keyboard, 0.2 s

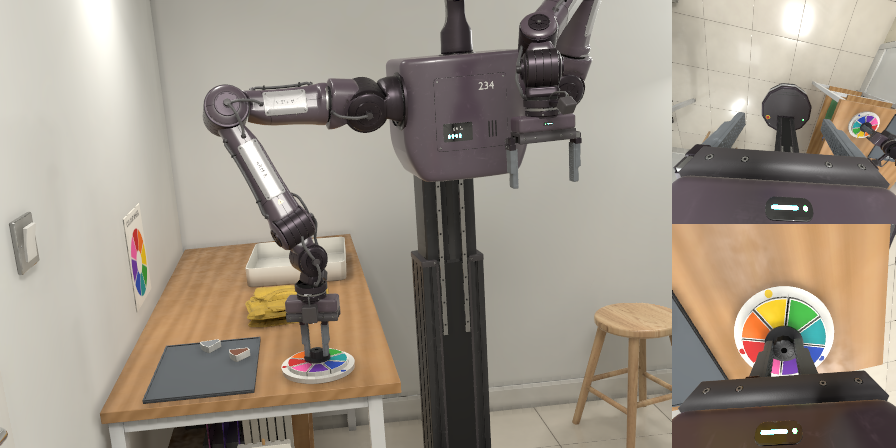R -95 635 1564, 0 100 0, 99 0 -14, 29. L 376 276 1449, 0 100 0, -99 0 -16, 110. Base. Camera 678, -2 22 97, 100 8 0

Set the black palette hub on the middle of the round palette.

R> e24 x5
